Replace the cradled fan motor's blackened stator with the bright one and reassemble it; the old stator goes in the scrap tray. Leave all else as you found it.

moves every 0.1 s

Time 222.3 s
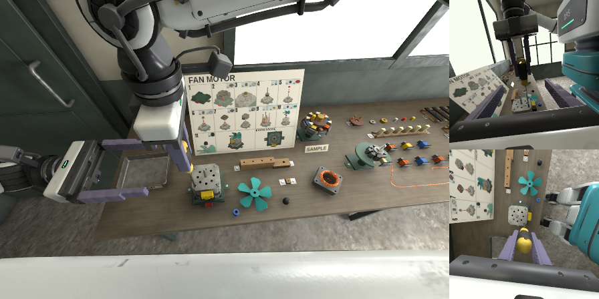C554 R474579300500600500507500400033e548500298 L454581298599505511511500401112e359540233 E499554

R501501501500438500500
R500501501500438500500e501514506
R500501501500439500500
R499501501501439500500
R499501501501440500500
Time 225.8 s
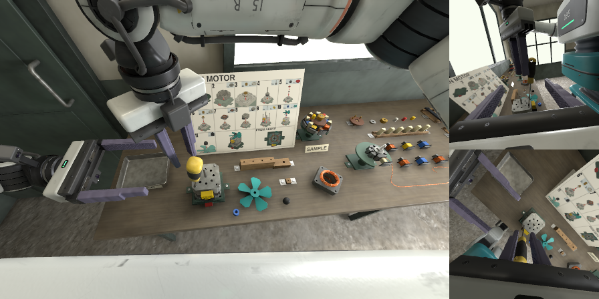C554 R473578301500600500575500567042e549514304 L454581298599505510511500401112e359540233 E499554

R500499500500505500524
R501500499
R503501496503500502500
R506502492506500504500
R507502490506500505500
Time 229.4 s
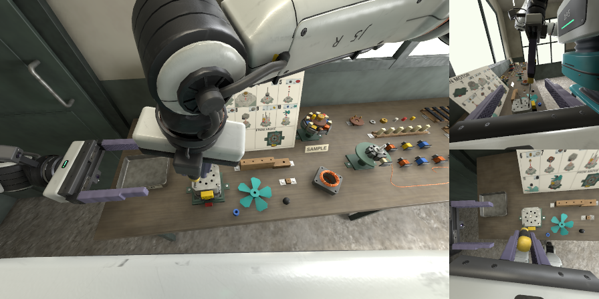C554 R480580293484597519598517495029e562509302 L454581298599505510511500401112e359540233 E499554

R497499504497499497500
R495498506495500496500
R494498508494500495500
R493498509493499494500
R492498509493499494500
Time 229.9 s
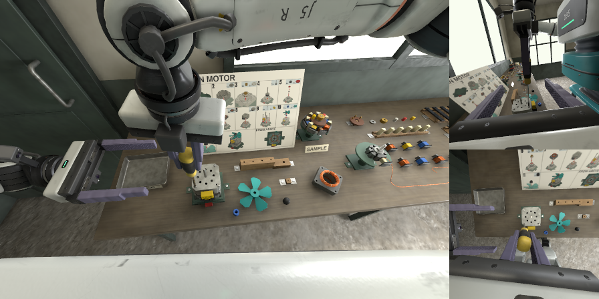C554 R476579298494600507600507495029e556511303 L454581298599505511511500401112e359540233 E499554

R493499508494500495500
R494499507495500496500
R496499505497500497500
R497499503498500498500
R499498502
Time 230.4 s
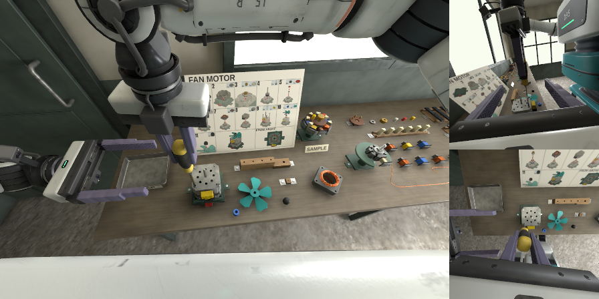C554 R474578300500600500600500494029e549512303 L454581298599505511511500401112e359540233 E499554

R500497501
R500495500
R500494500
hold
hold
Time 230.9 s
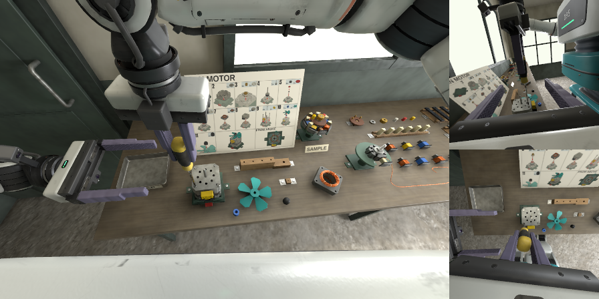C554 R474576300500600500600500494029e549511303 L454581298599505511511500401112e359540233 E499554

hold
hold
hold
hold
hold
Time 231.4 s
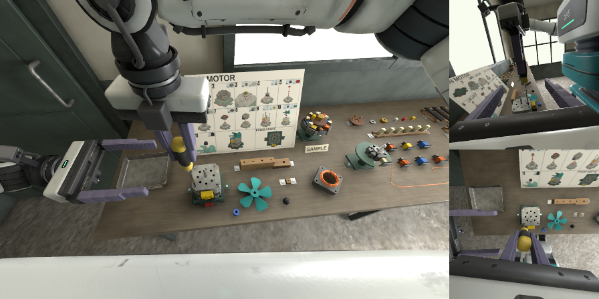C554 R474576300500600500600500494029e549511303 L454581298599505510511500401112e359540233 E499554

hold
hold
hold
hold
hold
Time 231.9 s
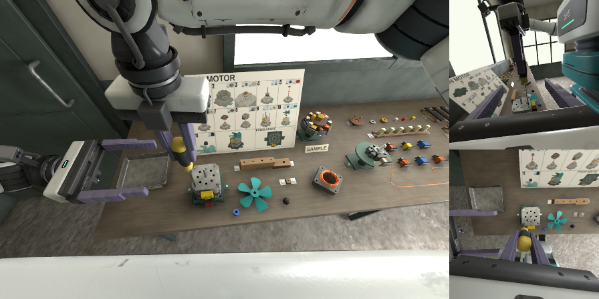C554 R474576300500600500600500494029e549511303 L454581298599505510510500401112e359540233 E499554

hold
hold
hold
hold
hold
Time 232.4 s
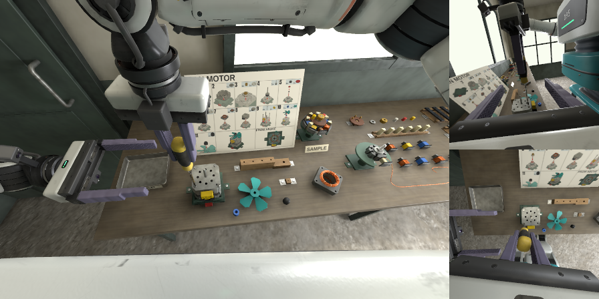C554 R474576300500600500600500494029e549511303 L454581298599505510511500401112e359540233 E499554

R509494500500499500500
R520490500
R535491500
R547496500e546497497 L501500500500501501497
R552498499e551499494 L502502500500505506500
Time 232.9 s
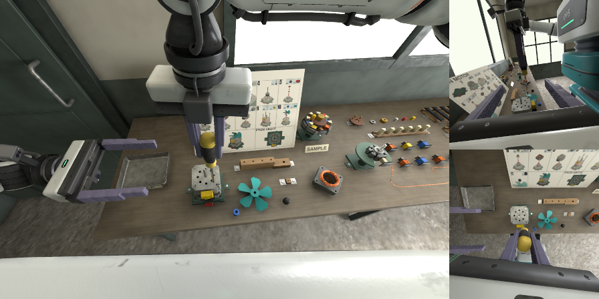C554 R488573301499600501600501495029e564510303 L454581298599506510510500400112e359540233 E499554

R553498498499498499500e550504492 L503505500499511512500
R552499496499493499500e549506489 L504507500500516518494
R551500495500490499500e549507485 L505509500502519521488
R552500493500487499500e548509481 L505510501504520523500
R552500492499486499500e548511477 L504509501505520523493
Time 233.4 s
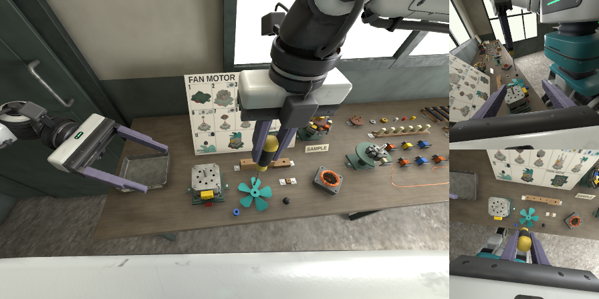C554 R517572298499600501600501509029e592513295 L457585298590538481479501402097e361541247 E499554

R551499492499485499500e547513474 L503509502506520522500
R551499491500485499500e545513469 L503509502508521521493
R551500491500485499500e543515465 L504508502510522519500
R549500492500486499500e539514462 L504507502511522518495
R539500494499489499500e528510468 L505507503513522517500
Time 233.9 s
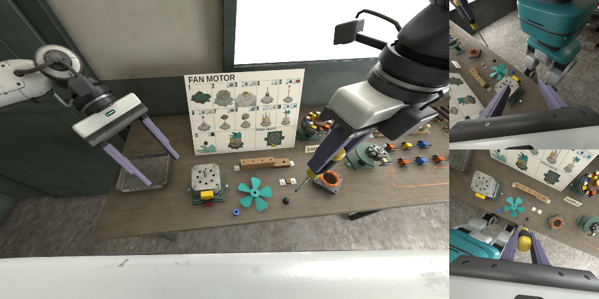C554 R547573293499600500592500538029e617521277 L459590299552576460438500421078e371536270 E499554

R527500496499492499500 L506508504514523515495
R513500498 L507507504514524513500
L509506504514524511495
L512506503514525509500e529485525
L515507502514527507492
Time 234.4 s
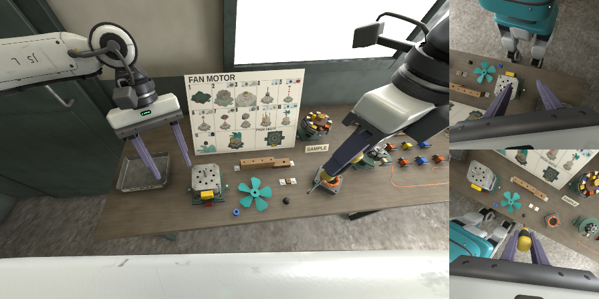C554 R552573293500600500590500543029e622523270 L464594302515593468409500458060e387529286 E499554

L519506501512528504500
L523506499510529502493
L525506499510529501500
L526506499509529500493
L527506499509529499500
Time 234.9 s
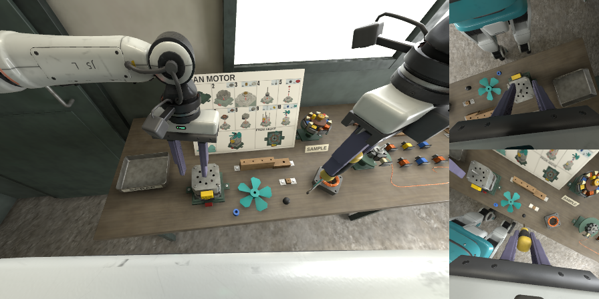C554 R552573293500600500590500543029e622523271 L477597301497599484401500513046e404527297 E499554

L527506499509529498493e526496510
L527505499508529496500
R500499500 L526505500508527496497
L521510500506521496500
L514515499504514497500
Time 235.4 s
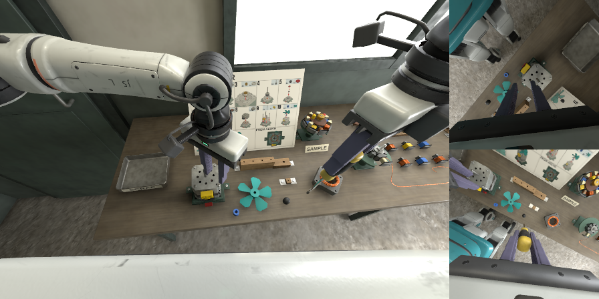C554 R552572293500600500590500543029e621523271 L491601301499600499418500558036e416527302 E499554

L507519499502507498500
L502519500
L500512500
hold
hold
hold
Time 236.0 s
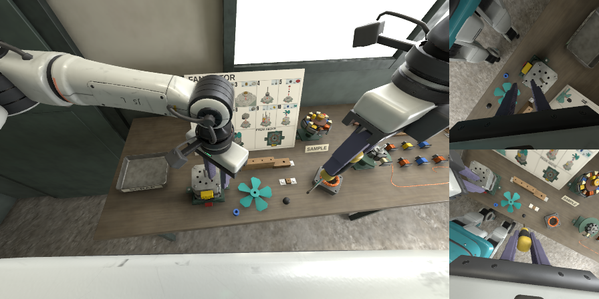C554 R552572293500600500590500543029e622523271 L492608301500600500421500561036e417531302 E499554

hold
L499508500500500500489
L499515499500500500486
L500515499
L500511500
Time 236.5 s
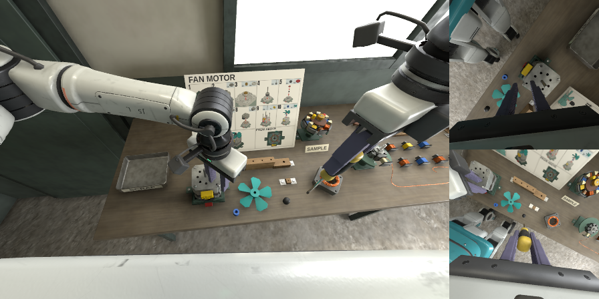C554 R552572293500600500590500543029e622523271 L492613301500600500421500561023e417533302 E499554

L500509500
L500508500
L500505500
hold
hold
L500500500500500500478
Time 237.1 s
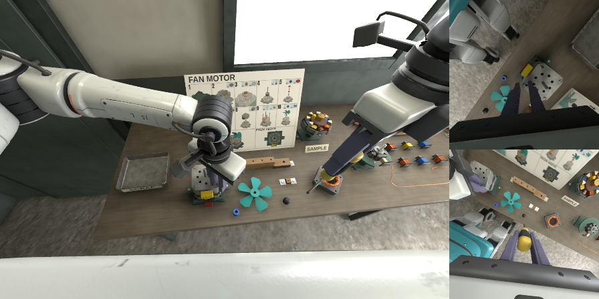C554 R552572293500600500590500543029e622523271 L491616301500600500421500561022e417535302 E499554

hold
hold
hold
hold
hold
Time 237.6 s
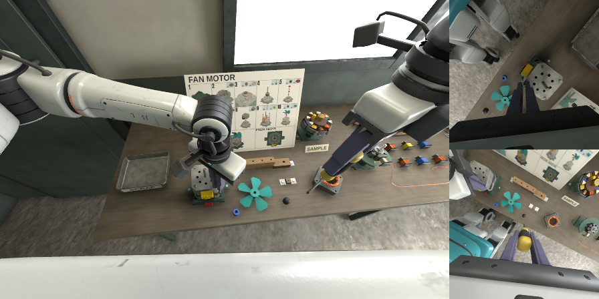C554 R552572293500600500590500543029e622523271 L491616301500600500421500561008e417535302 E499554

hold
L500499499500488500500
L501499499500475500500
L501499499500471500500
L501499499500471500500
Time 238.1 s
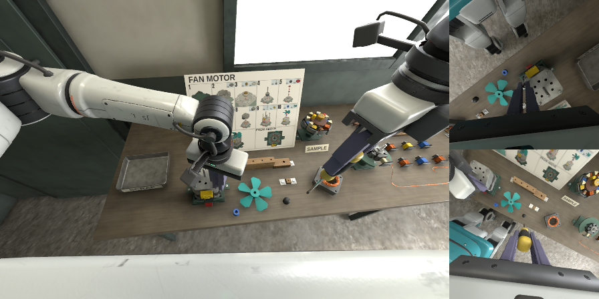C554 R552572293500600500590500543029e622523271 L492616301500600500405500530007e418536303 E499554

L500499499500471500500
L501500499500471500500e501498500
L501500500500471500500
L501500500500471500500
L500500500500471500500
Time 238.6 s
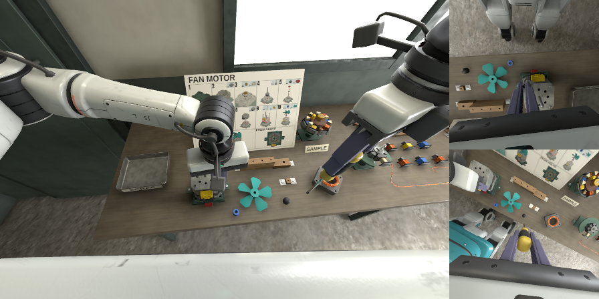C554 R552573293500600500590500543029e622523271 L492616300500600500403500475007e418536303 E499554

L500500500500470500500
L500500500500470500500
L500500500500471500500
L500500500500471500500
L500500500500473500500
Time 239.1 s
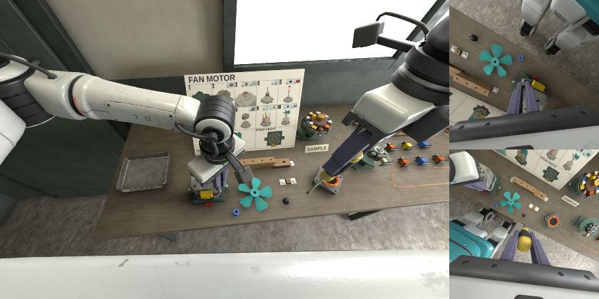C554 R552573293500600500590500543029e622523271 L492616300500600500432500427007e418537303 E499554

L500500500500484499500
L500500500500495499500
L500500500500499500500
hold
hold
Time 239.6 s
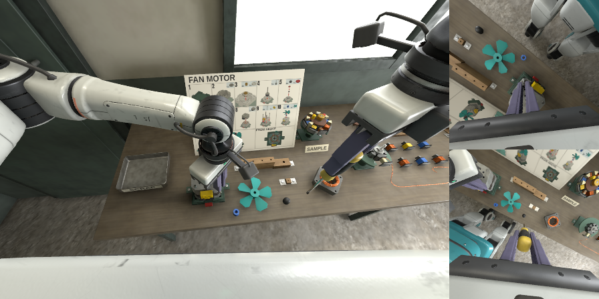C554 R552573293500600500590500543029e622523271 L492616300500600500439500421007e418537303 E499554

L501496499
L501493499
L501495499
hold
hold
hold
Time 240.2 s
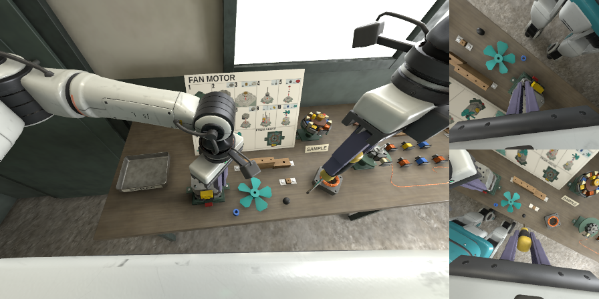C554 R552573293500600500590500543029e622523271 L493614300500600500439500421007e418536303 E499554

L500494500
L500488500
L500483500
L500479500
L500478500
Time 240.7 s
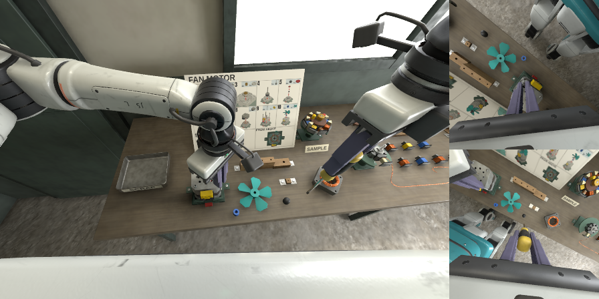C554 R552573293500600500590500543029e622523271 L493607300500600500439500421007e418533302 E499554

L499481499
L499485500500500501500
L498490502
L497496503500500502500
L495500504500500503500
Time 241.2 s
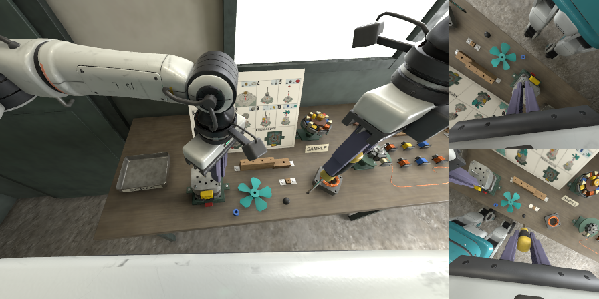C554 R552573293500600500590500543029e622523271 L492600301498600500439499421007e418529302 E499554

L495502504500500504500
L496501503500500503500e503494500
L497501502500500502500e502496500
hold
L500500500
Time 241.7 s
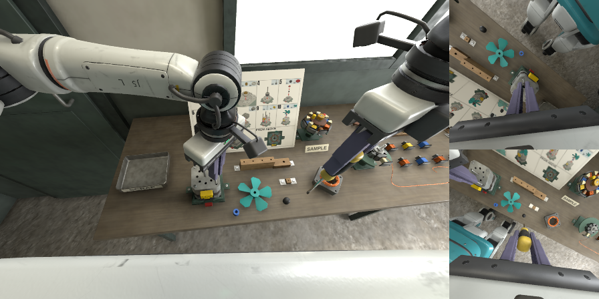C554 R552572293500600500590500543029e622523271 L490600302494600500439496421007e419527302 E499554

hold
hold
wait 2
L500500500499500498500
L499500501498500496500
hold
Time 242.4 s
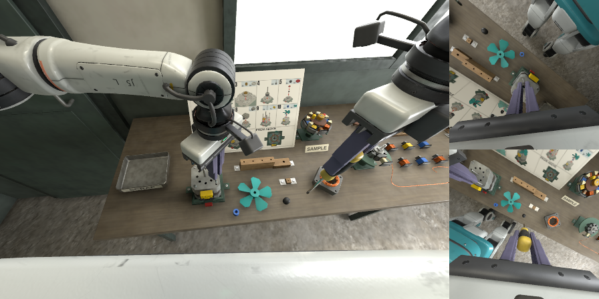C554 R552572293500600500590500543029e622523271 L490600302497600498439497421007e417528302 E499554

L500501500
hold
L500501500
L499502500
hold
